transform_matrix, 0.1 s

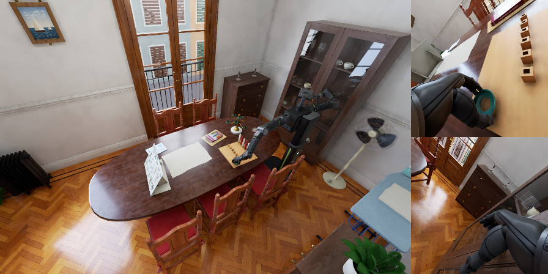R 214 -643 344, 0 0 -100, 100 0 0, 81, tips 13 -10 103, 18 89 104, 3 90 105, -11 90 102, -24 88 86. L 67 797 30, 0 1 -100, -76 -66 -1, 51, tips 13 -8 105, 19 -72 106, 5 -71 105, -8 -35 47, -18 -35 42. Base. Camera -795 1778 1497, 63 -41 -66, -52 -85 3
right matrix: 0.000 1.000 0.000 0.214 1.000 0.000 0.000 -0.643 0.000 0.000 -1.000 0.344; gripper: 0.081; thumb: 0.013 -0.010 0.103; index: 0.018 0.089 0.104; middle: 0.003 0.090 0.105; ring: -0.011 0.090 0.102; little: -0.024 0.088 0.086
left matrix: 0.656 -0.755 0.001 0.067 -0.755 -0.656 0.006 0.797 -0.004 -0.005 -1.000 0.030; gripper: 0.051; thumb: 0.013 -0.008 0.105; index: 0.019 -0.072 0.106; middle: 0.005 -0.071 0.105; ring: -0.008 -0.035 0.047; little: -0.018 -0.035 0.042
base: 0.000 0.000 0.000

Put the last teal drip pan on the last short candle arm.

right matrix: 0.000 1.000 -0.002 0.214 1.000 0.000 0.001 -0.643 0.001 -0.002 -1.000 0.344
left matrix: 0.642 -0.766 0.002 0.072 -0.766 -0.642 0.006 0.792 -0.003 -0.005 -1.000 0.069; gripper: 0.036; thumb: 0.014 -0.023 0.104; index: 0.019 -0.064 0.106; middle: 0.005 -0.063 0.104; ring: -0.008 -0.034 0.047
